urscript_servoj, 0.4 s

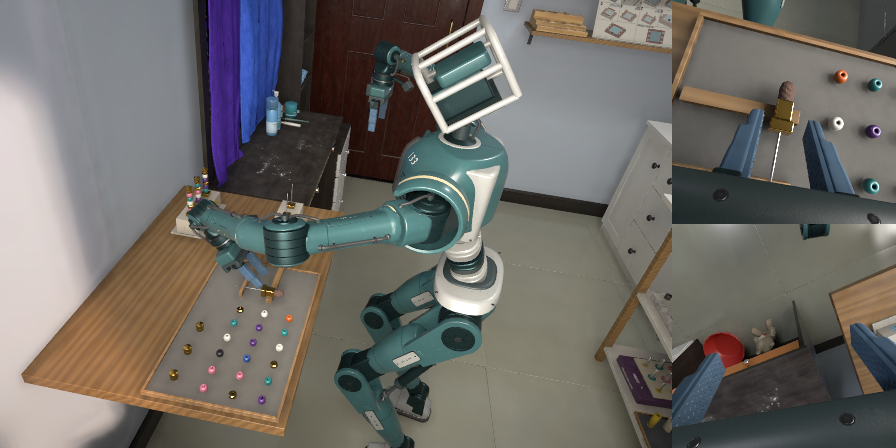R joints 123 72 -87 125 -60 112 -121, 302 -291 300, 0 0 -100, 0 100 0, 110. L joints 91 46 -110 75 121 -104 38, 407 297 71, -64 -12 -76, -19 98 0, 36. Torso joints 329. Base. Camera -13 1121 883, 23 -79 -57, -94 -34 10
servoj([2.1456, 1.2590, -1.5108, 2.1758, -1.0479, 1.9497, -2.1150]) # right
rq_move(0) # right
servoj([1.5923, 0.8058, -1.9229, 1.3142, 2.1084, -1.8111, 0.6617]) # left
rq_move(172) # left
set_torso([0.329])
set_base([0.000, 0.000, 0.0000])

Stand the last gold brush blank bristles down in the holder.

servoj([2.1450, 1.2582, -1.5113, 2.1755, -1.0482, 1.9494, -2.1149]) # right
servoj([1.5658, 0.7980, -1.9232, 1.2958, 2.0981, -1.7947, 0.6462]) # left
